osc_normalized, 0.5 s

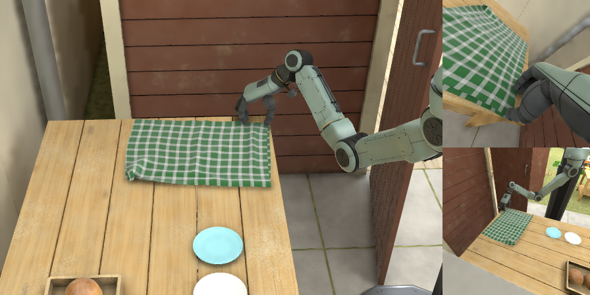R 474 -547 20, 0 -4 -100, 98 -18 1, 52, tips 20 20 148, 27 93 149, 5 90 150, -16 91 145. Camera 654 1113 1225, -3 -78 -62, -100 4 0

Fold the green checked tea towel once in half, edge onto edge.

[-0.017, 0.003, 0.002, 0.000, 0.000, 0.000, 0.41, 0.004, 0.135, -0.014, 0.004, -0.068, -0.001, 0.006, -0.025, -0.006, 0.000, -0.016, 0.000]
